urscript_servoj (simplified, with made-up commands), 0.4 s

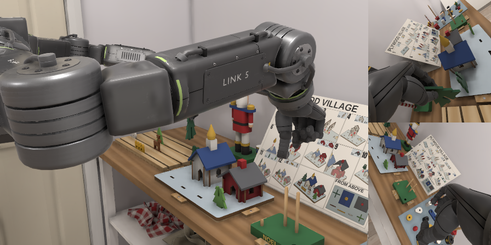R joints 68 82 -62 98 101 -62 -22, 501 -400 1047, 0 0 -100, 83 56 0, 24, tips 13 14 91, 14 65 91, 5 36 62, -9 34 55, -18 33 50. L joints 79 54 -90 72 114 -47 -48, 613 292 937, 7 -2 -100, -61 79 -5, 1, tips 13 -31 104, 20 -44 105, 5 -44 105, -9 -36 47, -18 -35 43. Torso joints 745. Base. Camera 114 -908 1280, 35 90 -27, 93 -38 -4
right: servoj([1.1846, 1.4320, -1.0760, 1.7086, 1.7572, -1.0826, -0.3783])
right: rq_move(178)
right: set_thumb([0.013, 0.014, 0.091])
right: set_index([0.014, 0.065, 0.091])
right: set_middle([0.005, 0.036, 0.062])
right: set_ring([-0.009, 0.034, 0.055])
right: set_little([-0.018, 0.033, 0.050])
left: servoj([1.3793, 0.9483, -1.5758, 1.2651, 1.9829, -0.8136, -0.8330])
left: rq_move(252)
left: set_thumb([0.013, -0.031, 0.104])
left: set_index([0.020, -0.044, 0.105])
left: set_middle([0.005, -0.044, 0.105])
left: set_ring([-0.009, -0.036, 0.047])
left: set_little([-0.018, -0.035, 0.043])
set_torso([0.745])
set_base([0.000, 0.000, 0.0000])

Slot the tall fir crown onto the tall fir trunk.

right: rq_move(177)
right: set_thumb([0.013, 0.013, 0.091])
right: set_middle([0.005, 0.037, 0.062])
right: set_little([-0.018, 0.033, 0.049])
left: servoj([1.3693, 0.8464, -1.4977, 1.2084, 2.0653, -1.0210, -1.1248])
left: rq_move(255)
left: set_thumb([0.016, -0.047, 0.098])
left: set_index([0.018, -0.036, 0.102])
left: set_middle([0.004, -0.037, 0.102])
left: set_ring([-0.009, -0.035, 0.047])
set_base([0.000, 0.000, -0.0002])
